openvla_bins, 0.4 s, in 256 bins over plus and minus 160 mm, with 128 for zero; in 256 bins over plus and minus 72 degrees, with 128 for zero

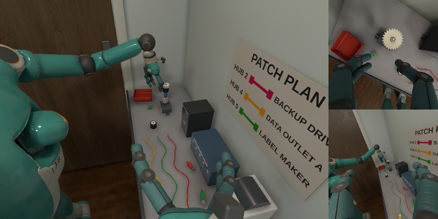R 30 79 295, -4 -56 83, 97 18 17, 126, tips 0 -75 146, 12 74 147, -12 74 147. L -43 -119 942, 13 71 69, 63 48 -61, 53, tips 0 35 146, 12 -34 147, -12 -34 147. Base. Camera 1411, 0 -79 -62

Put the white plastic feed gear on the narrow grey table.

128 128 128 128 128 128 255 128 128 128 128 128 128 128 128 128 159 113 130 121 128 141 107 128 128 128 128 128 128 128 128 128 128 128 128
